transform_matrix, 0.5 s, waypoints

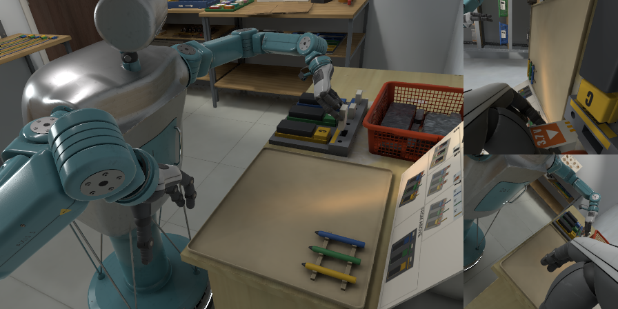R 449 -311 951, 0 0 -100, -11 99 0, 96, tips 15 -12 123, 21 106 124, 4 106 125. L 593 321 853, 68 -5 -73, 4 100 -3, 20, tips 16 -23 124, 16 -71 125, 6 -45 63. Base. Camera 734 -608 1317, -40 74 -54, 90 42 -9
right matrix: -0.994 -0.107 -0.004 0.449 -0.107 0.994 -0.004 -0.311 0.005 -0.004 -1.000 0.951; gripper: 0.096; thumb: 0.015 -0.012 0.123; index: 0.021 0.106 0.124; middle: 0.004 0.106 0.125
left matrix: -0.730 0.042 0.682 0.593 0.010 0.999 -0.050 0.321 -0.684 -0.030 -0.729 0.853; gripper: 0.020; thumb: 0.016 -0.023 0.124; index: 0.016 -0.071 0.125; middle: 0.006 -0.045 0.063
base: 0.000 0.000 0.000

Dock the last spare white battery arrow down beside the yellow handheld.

right matrix: -0.994 -0.107 -0.005 0.449 -0.107 0.994 -0.005 -0.311 0.005 -0.005 -1.000 0.951
left matrix: -0.704 0.037 0.709 0.598 0.006 0.999 -0.047 0.334 -0.710 -0.029 -0.703 0.835; gripper: 0.005; thumb: 0.017 -0.038 0.121; index: 0.017 -0.056 0.122
